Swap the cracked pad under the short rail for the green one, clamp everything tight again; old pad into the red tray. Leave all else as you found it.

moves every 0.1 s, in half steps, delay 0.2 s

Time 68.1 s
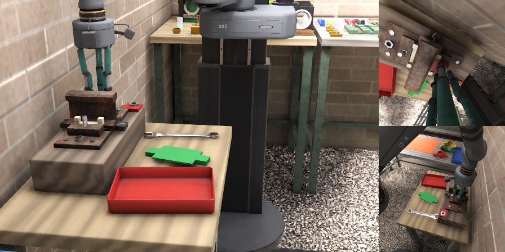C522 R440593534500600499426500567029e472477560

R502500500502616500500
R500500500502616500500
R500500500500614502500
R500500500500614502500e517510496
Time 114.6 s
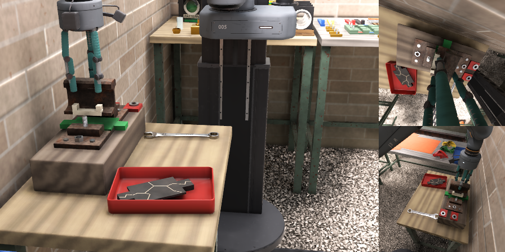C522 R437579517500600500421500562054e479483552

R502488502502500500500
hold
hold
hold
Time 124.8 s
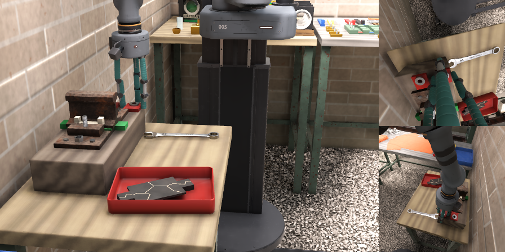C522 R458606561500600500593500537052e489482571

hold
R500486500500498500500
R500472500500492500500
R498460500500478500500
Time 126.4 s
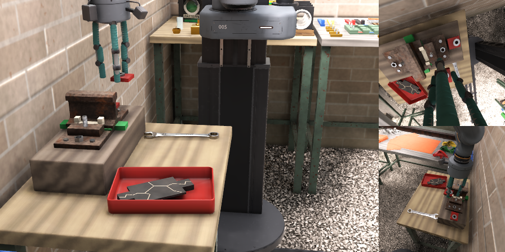C522 R449577535500600501460499592051e491472562

R466492409498396500500
R468496411498402500500
R469502419496412499500
R473504434496424499500
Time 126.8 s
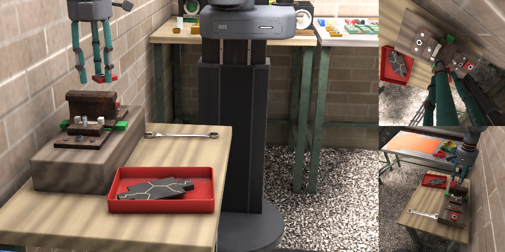C522 R442574516500600501406500535051e482479552

R479510447498438500500
R487524464498454500500
R493540479498468500500
R496550497498482502500
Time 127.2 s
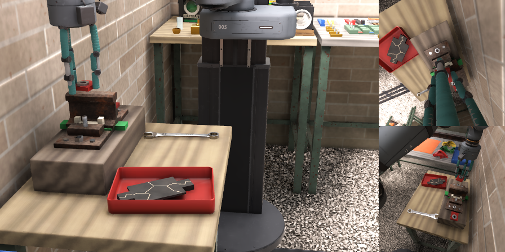C522 R436575501501600501403501478051e474491544

R501556510
R502548518
R502536518
R503516510
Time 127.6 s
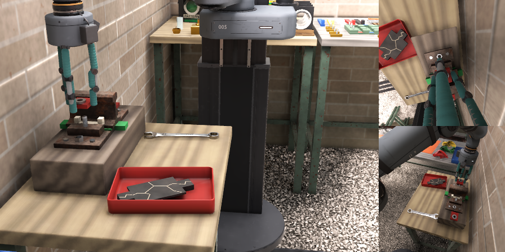C522 R435586499500600500407500463051e472496543

R501502504
hold
hold
hold
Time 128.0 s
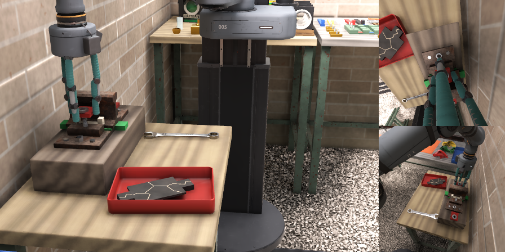C522 R435591502500600500407500463051e472496543

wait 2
R502502502500496498500
R504504503500490498500
R504506503500488500500
R502508500500492500500e508508497
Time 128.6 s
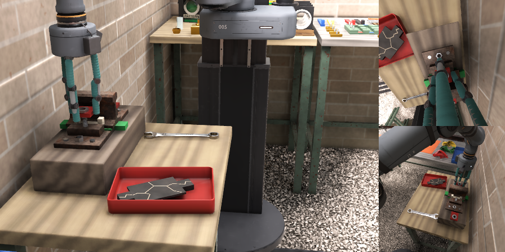C522 R436591502501600500408501461051e472496543

R502508500500494500500e505510495
R502510498502494500500
R500510498
R500510500500498500500
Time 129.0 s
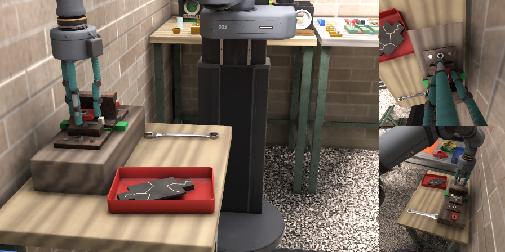C522 R436593502501600500411501455051e473498542

R500508500498500500500
R502508500500504500500
R500510502500508500500
R500514502500512500500
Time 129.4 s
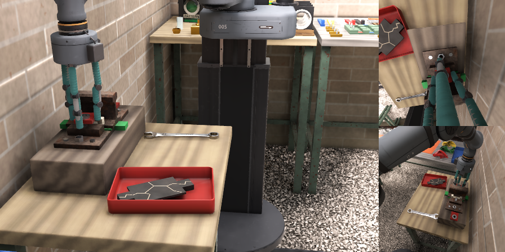C522 R436595502500600500411500454051e472499542

R500498500500498500500
hold
hold
hold
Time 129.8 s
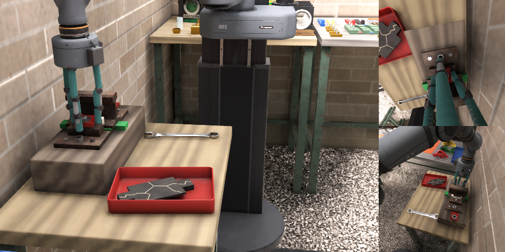C522 R436595502500600500410500456051e473499542

hold
hold
R500490500
R500480500
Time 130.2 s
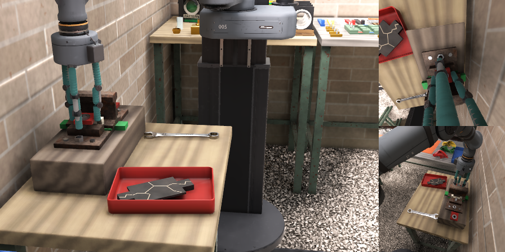C522 R436595502500600501410500455051e473499542

R500478500
R500480500
R500486500
hold
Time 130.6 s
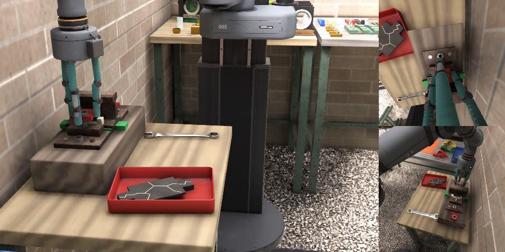C522 R436592502499600500410500455051e473497542

hold
hold
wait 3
R502502500
R502506502500502498500
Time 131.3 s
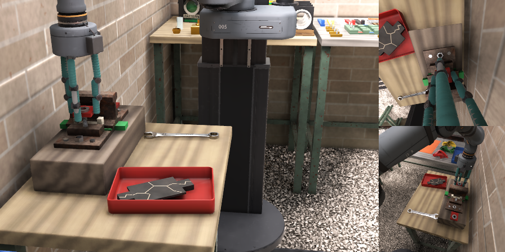C522 R436590502499600500410500455051e473496543

R500508502
R500508502
R500508500500496500500
R502508500
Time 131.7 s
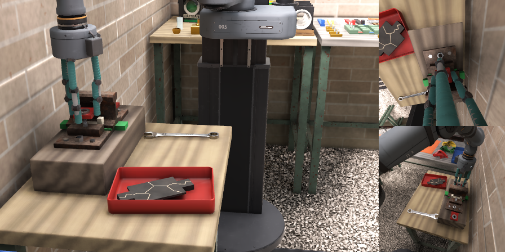C522 R436592502500600500410501456051e473497542

R502508500
R500510500
R500510500
R500510500500502500500
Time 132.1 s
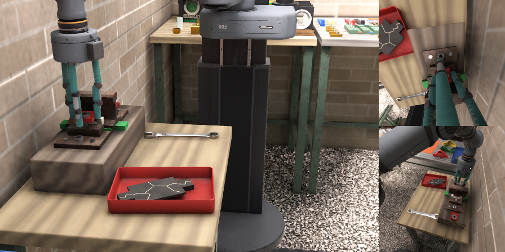C522 R436594502500600500411501455051e472498542

R500508500500506500500
R500508502500508500500
R498508502500506500500
R498510500
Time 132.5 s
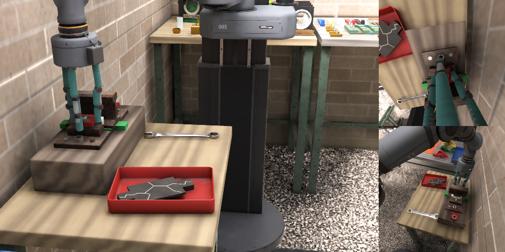C522 R436597502501600500409501458051e472500542

R500506500
R500504500
hold
hold
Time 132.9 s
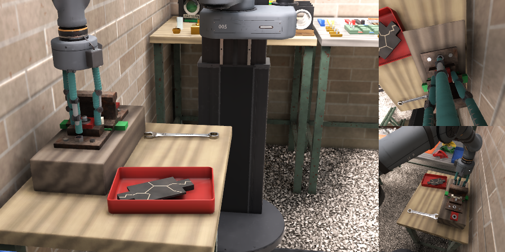C522 R436598502500600500409500459051e472501542

R500500500500500500500
hold
hold
hold
R500500500500500500510
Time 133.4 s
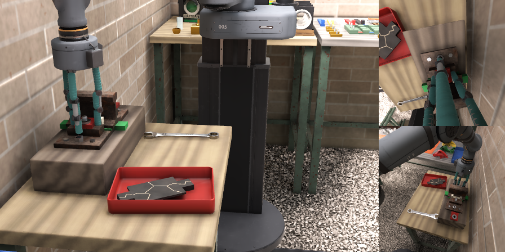C522 R436598502500600500409500459051e472500542

hold
hold
hold
R500494500
R500476500
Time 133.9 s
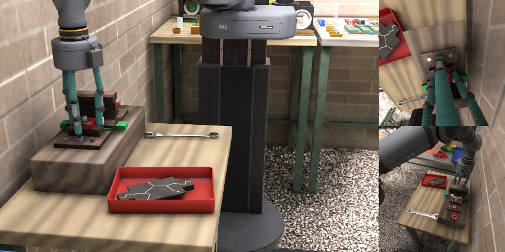C522 R436598502500600500409500459062e472500542

R499468492500500500472
R496480473
R495498461
R493512461
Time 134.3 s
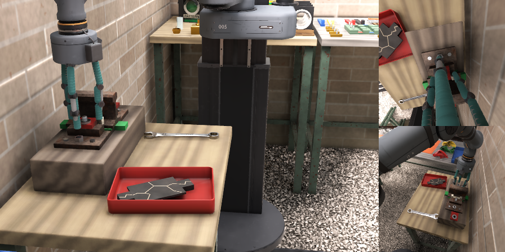C522 R436593500500600500409500459060e472500541

R496514471
R498508488
hold
hold
